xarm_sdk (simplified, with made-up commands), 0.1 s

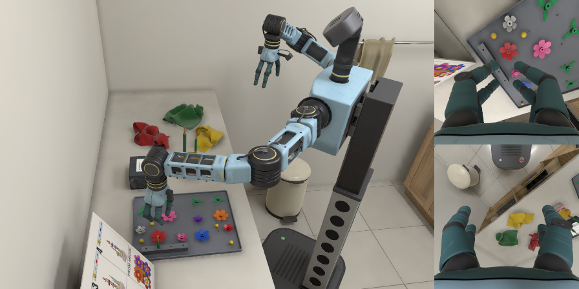R 345 -51 1189, 0 0 -100, 0 100 0, 112, tips 19 -66 131, 19 66 131, -19 66 131, -19 -66 131. L 363 636 966, 0 -1 -100, 21 -98 1, 23, tips 19 20 131, 19 -20 131, -19 -20 131, -19 19 131. Base. Camera -180 1256 1855, 40 -70 -59, -85 -53 6
right.set_servo_cartesian([344.5, -50.7, 1189.2, -179.9, -0.1, -180.0])
right.set_gripper_position(850)
right.move_thumb(18.6, -65.8, 131.2)
right.move_index(18.6, 65.7, 131.2)
right.move_middle(-18.6, 65.7, 131.2)
right.move_ring(-18.6, -65.7, 131.2)
left.set_servo_cartesian([363.4, 635.8, 966.3, 179.2, 0.1, 11.9])
left.set_gripper_position(176)
left.move_thumb(18.6, 19.7, 131.3)
left.move_index(18.6, -19.7, 131.4)
left.move_middle(-18.6, -20.2, 131.4)
left.move_ring(-18.6, 19.3, 130.9)
base.move(0.0, 0.0, 0.0)

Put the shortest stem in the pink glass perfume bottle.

right.set_servo_cartesian([344.6, -50.6, 1189.2, -179.9, 0.0, -180.0])
left.set_servo_cartesian([358.8, 671.8, 948.7, 179.9, 0.2, 15.9])
left.set_gripper_position(178)
left.move_thumb(18.6, 19.1, 130.7)
left.move_index(18.6, -18.9, 130.6)
left.move_middle(-18.6, -21.0, 130.8)
left.move_ring(-18.6, 19.4, 130.9)
